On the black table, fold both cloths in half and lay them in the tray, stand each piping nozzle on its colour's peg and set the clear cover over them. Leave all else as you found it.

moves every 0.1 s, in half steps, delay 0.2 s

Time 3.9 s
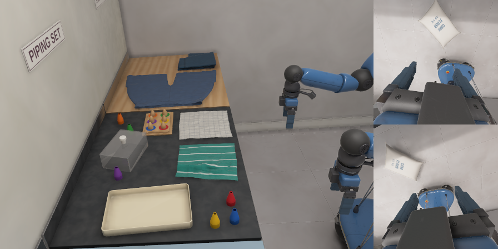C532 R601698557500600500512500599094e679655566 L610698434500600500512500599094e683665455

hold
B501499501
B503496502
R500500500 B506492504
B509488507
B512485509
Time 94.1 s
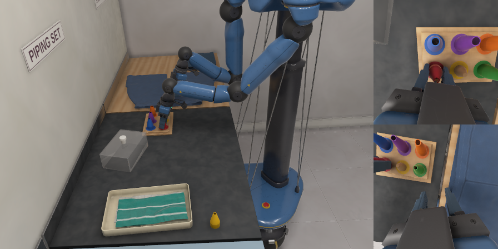C532 R469698642470595494467496594046e553685659 L453718593475597504519501598034e546666576

hold
hold
hold
R492500514503500500500 L500478500
R484500530 L500454500
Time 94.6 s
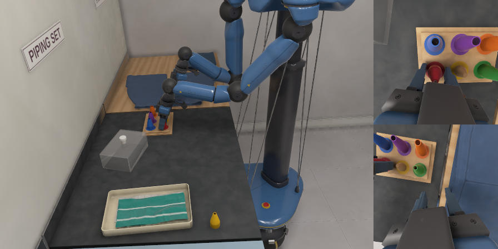C532 R469698642470595494467496594046e553685659 L453718593475597504519501598047e546666576

R472500549504502501500 L500426500
R463500562507502500500 L502412494500498500512
R458498569507502500500 L510424468500494500500
R462500567507502500500 L521450439500488500500
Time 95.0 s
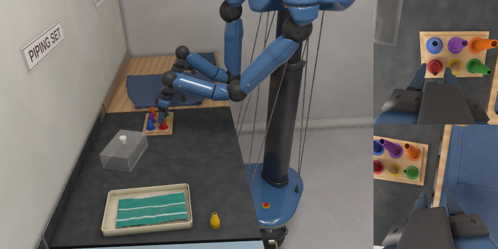C532 R464698650470595497468493594046e550685659 L453706593474597504519501598047e546665576

R471500551507502500500 L529478415501482498500
R482498532 L532498403501480498500
R492498514 L535506400500480500500
R497498505502500501500 L536508401500478500500
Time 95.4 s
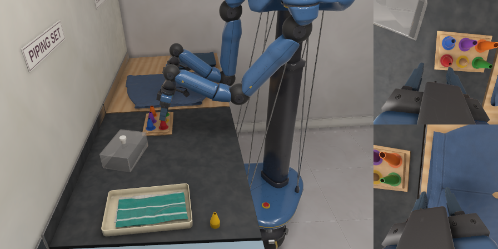C532 R457698663470595501469489594046e542685658 L458697578474597502508500600059e547667571

L536506401500478500500
L536506401498480499500
R501500498 L535506400498480499500
L535508400500480500500
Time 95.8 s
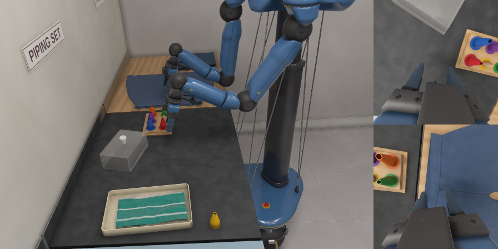C532 R456698664469595502469488594046e541685659 L466698556474597498492500600059e554672563

L535506400500478500500
L536506401498478499500
L536506401498480499500
L535506400500480500500
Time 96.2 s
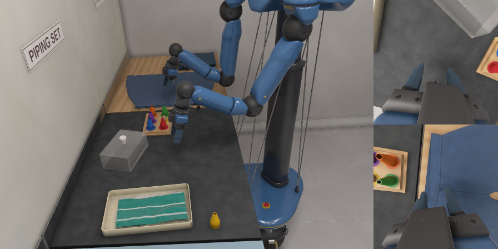C532 R456698664469595502469488594046e541685659 L474700534475597494476500597059e559674556

L534506401500478500500
L536506401500478500500
L536506401500480500500
L536506401498480499500
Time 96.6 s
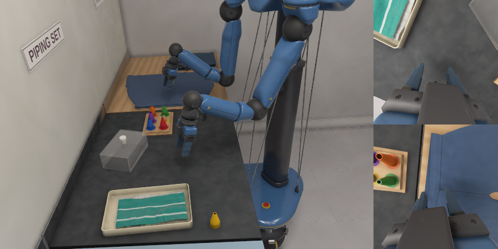C532 R456698664469595502469488594046e541685659 L481701512476597490461499592059e562675549

L536504401498480499500
L536506401500478500500
L535506400499478502500
L535504400497480500500
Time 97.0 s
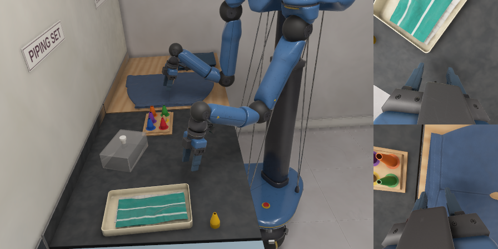C532 R456698664469595502469488594046e541685659 L490702489478597487447499585059e564673541

L536506401498480499500
L536506401500478500500
L536506401500478500500
L535504402500480500500
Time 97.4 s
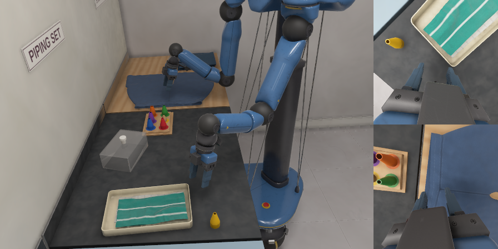C532 R456698664469595502469488594046e541685659 L497704467481597484434500575059e564670531

L535504402498480499500
L533504408498480499500
L527504428499484502500
L519502452499490502500
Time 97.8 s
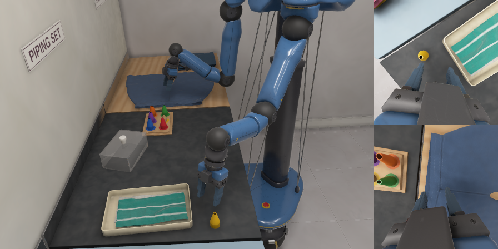C532 R456698664469595502469488594046e541685659 L505705445484597481423500564059e564663520

L510500475
L503498492498498499500
hold
hold
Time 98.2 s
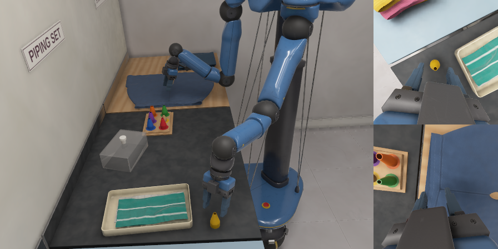C532 R456698664469595502469488594046e541685659 L509706436485597480419499559059e564658513

L497522500
L497544500
L499558502
L500560500
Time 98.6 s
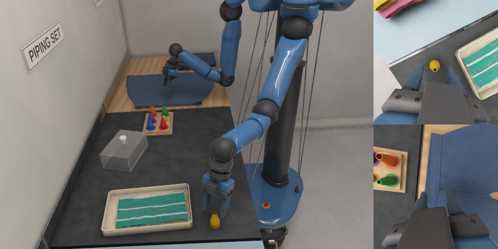C532 R456698664469595502469488594046e541685659 L508709436485597479419500559059e564658513

L500552500
L500536500
L500518500
hold
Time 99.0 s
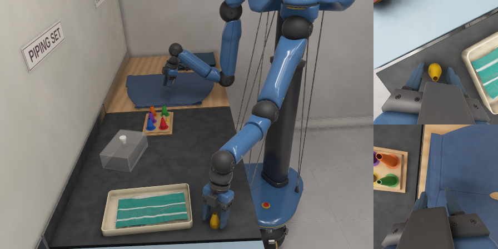C532 R456698664469595502469488594046e541685659 L508721436485597479419500559059e564658513

hold
L500498500500500500469
hold
hold
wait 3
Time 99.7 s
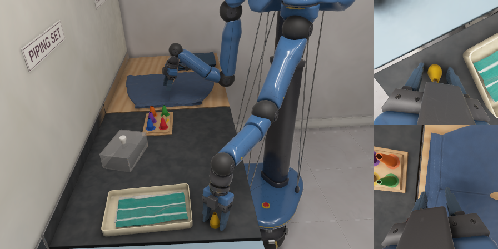C532 R456698664469595502469488594046e541685659 L508723436485597479419500559059e564658513

hold
hold
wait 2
L502478501
L500454507
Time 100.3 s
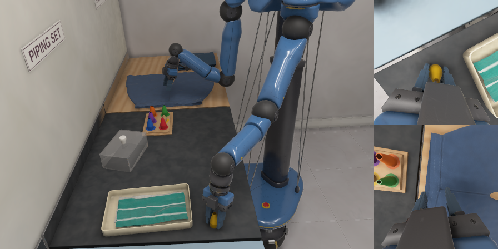C532 R456698664469595502469488594046e541685659 L508723436485597479419500559033e564658513

L498446533500502500500
L495448565
L494466591500502500500
L493484606500504500500
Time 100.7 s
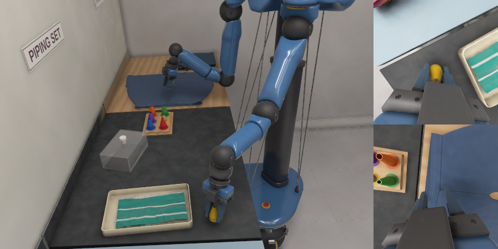C532 R456698664469595502469488594046e541685659 L508715439485597479419500559033e565661516

L493494610
L490496611500502500500
L488496610503504500500
L488496610503504500500
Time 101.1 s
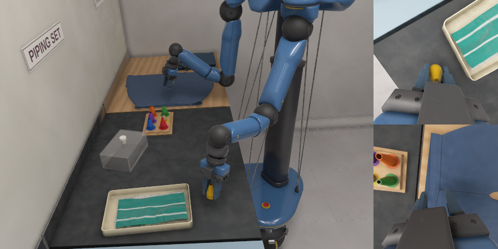C532 R456698664470595502469488594046e541685659 L506710461484596479421500561033e569672530

L485496610500504500500
L481496609
L479496608500502500500
L479498608503504500500
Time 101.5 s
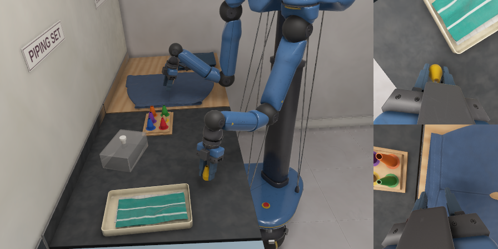C532 R456698664469595502469488594046e541685659 L504709485483596479422500563033e573678543

L478498607503504500500
L476496606500504500500
L473496606
L471496607502504501500
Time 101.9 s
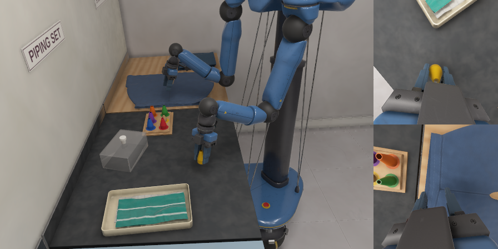C532 R456698664469595502469488594046e541685659 L499708509483597480424500565033e576681553

L467496604
L462496601503504500500
L458494600
L458492600500504500500
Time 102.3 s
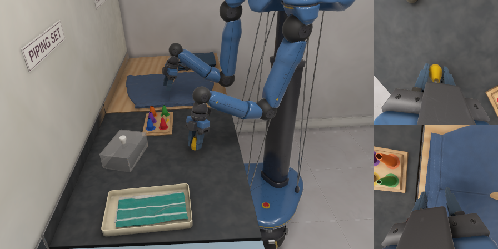C532 R456698664469595502469488594046e541685659 L493707532482596480425500566033e575681560

L458494600500504500500
L455494601
L454494600502504501500
L453496597
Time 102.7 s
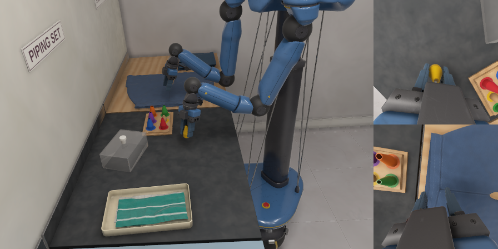C532 R456698664469595502469488594046e541685659 L484706554483597481427501568033e568679565

L452498596502504501500
L449498596
L445498594500504500500
L445500594500504500500
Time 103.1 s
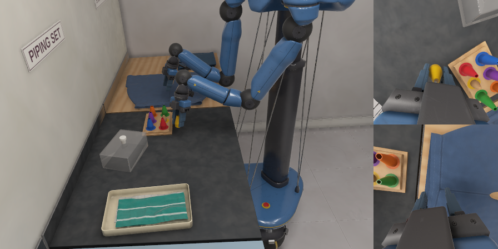C532 R456698664469595502469488594046e541685659 L473705576482597481428500570033e558674573

L444502593502504501500
L447502588
L457500570502502501500
L472498546
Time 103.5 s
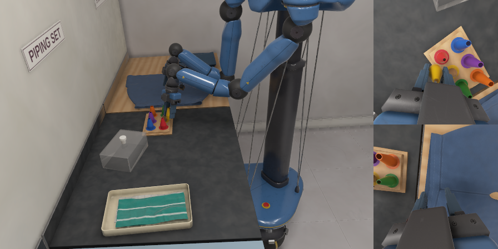C532 R456698664469595502469488594046e541685659 L461705597482597481430501572033e546664584

L487498522502502501500
hold
hold
hold
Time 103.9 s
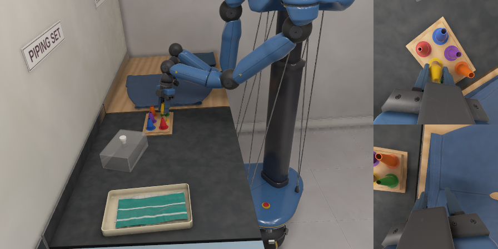C532 R456698664469595502469488594046e541685659 L454705608481597482431500572033e539656590

hold
hold
L498520499
L495540497
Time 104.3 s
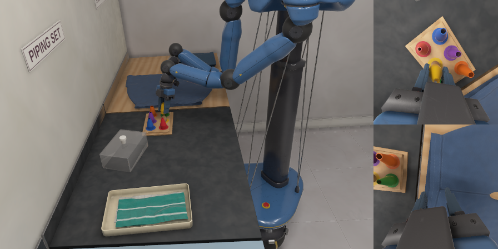C532 R456698664469595502469488594046e541685659 L454705608481597482431500573033e540656590

L495542497
L497536500500500500500
L500532500
L500526500500500500513
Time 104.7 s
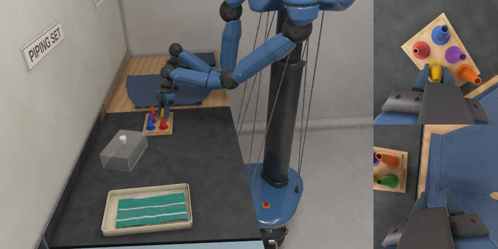C532 R456698664469595502469488594046e541685659 L453713608481597482431500572033e539656590

L500514500
hold
hold
hold
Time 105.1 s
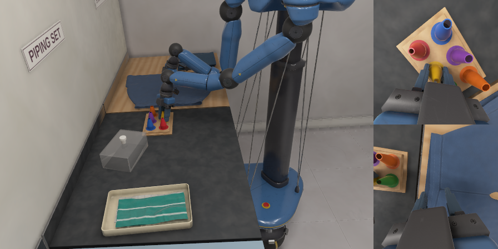C532 R456698664469595502469488594046e541685659 L453718608481597482431500572033e539655590

hold
hold
hold
hold
hold
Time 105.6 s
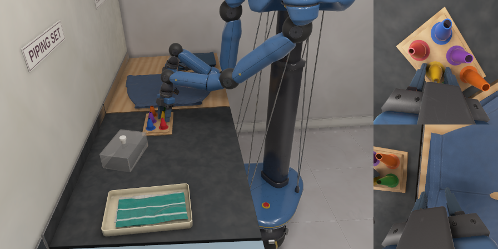C532 R456698664469595502469488594046e541685659 L453718608481597482431500572046e539655590

L500480500
L500456500
L500430500
R500500497500500500510 L503416495
R493498478499500502500 L512422477
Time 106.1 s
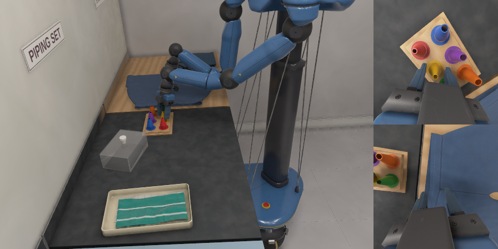C532 R456698664469595502469488594046e541685659 L453711608481597482431500572046e539656590

R484496457499498502500 L522442452501500498500
R474494430498496503500 L532472427503500500500
R467494408495496504500 L540494413503500500500
R464492398495494504500 L545504406503500500500
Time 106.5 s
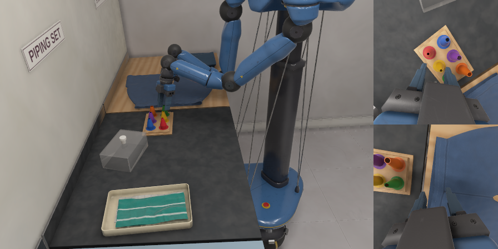C532 R454698658469595501468488594056e540685658 L457696601481597483431499573046e540658587

R463492397495494504500 L542504407503500500500
R463492397495494504500 L542504407503498500500
R463492397495494504500 L542502410503500500500
R463492397494494505500 L544502411503500500500
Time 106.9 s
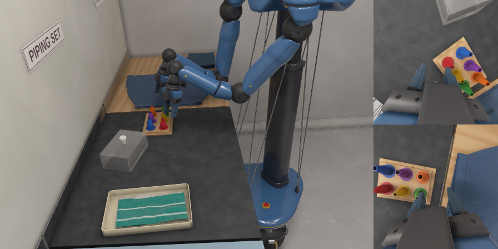C532 R446696635466594497465490593056e532684655 L466696581481597486431497573046e549668576

R464492398494494505500 L543502408503500500500
R464492398495494504500 L543504408503500500500
R463492397495496504500 L542504410503500500500
R463492397495496504500 L542502410503500500500
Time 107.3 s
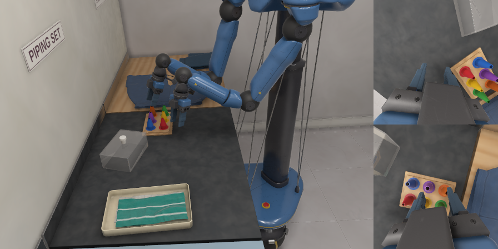C532 R438695613463593492461492592056e523682647 L475697560480597489431495573046e558674567

R464492398492494504500 L542500410503500500500
R464490398492494504500 L541502411503500500500
R463490400495494504500 L539502417503500500500
R461492399495494504500 L532502434
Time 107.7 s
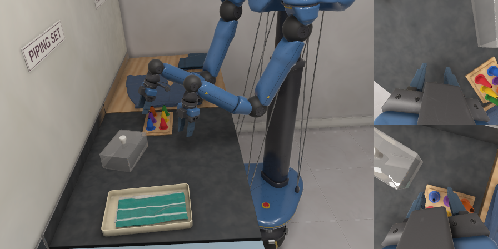C532 R429693590461591487458495590056e513676637 L485697540480598491432493573046e565677559

R463492397494494505500 L520500455
R463492397494494505500 L509500477500500500500
R462492399495494504500
R462490402495494504500
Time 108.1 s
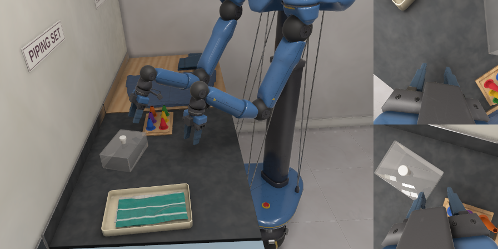C532 R421692567459590482454497589056e505668626 L491698528480598493432492573046e569679554

R466490407493494503500
R472494426495496504500
R479496451496498502500
R490496476
